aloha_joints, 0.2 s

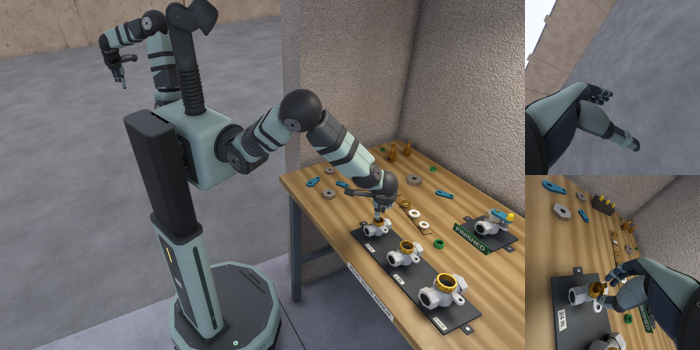R joints 7 138 111 111 -19 -30 -82, 296 -528 106, 0 -1 -100, 95 31 -1, 25, tips 12 20 104, 20 58 105, 5 58 105, -8 34 56. L joints 167 10 -115 111 -43 -23 -7, 74 629 304, 0 3 -100, -31 -95 -3, 81, tips 13 10 103, 18 -89 104, 3 -89 105, -11 -90 102. Torso joints 701. Base. Camera -441 -881 810, 52 62 -58, 73 -68 -7
[2.915, 0.173, -2.003, 1.936, -0.745, -0.403, -0.118, 1.00, 0.013, 0.010, 0.103, 0.018, -0.089, 0.104, 0.003, -0.089, 0.105, -0.011, -0.090, 0.102, 0.116, 2.406, 1.946, 1.932, -0.327, -0.524, -1.424, 0.31, 0.012, 0.020, 0.104, 0.020, 0.058, 0.105, 0.005, 0.058, 0.105, -0.008, 0.034, 0.056, 0.701, 0.000, 0.000, 0.000]

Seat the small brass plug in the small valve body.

[2.914, 0.173, -2.003, 1.937, -0.745, -0.402, -0.118, 1.00, 0.013, 0.010, 0.103, 0.018, -0.089, 0.104, 0.003, -0.089, 0.105, -0.011, -0.090, 0.102, 0.113, 2.390, 1.936, 1.941, -0.328, -0.503, -1.441, 0.31, 0.012, 0.020, 0.104, 0.020, 0.058, 0.105, 0.005, 0.058, 0.105, -0.008, 0.034, 0.056, 0.701, 0.000, 0.000, 0.000]
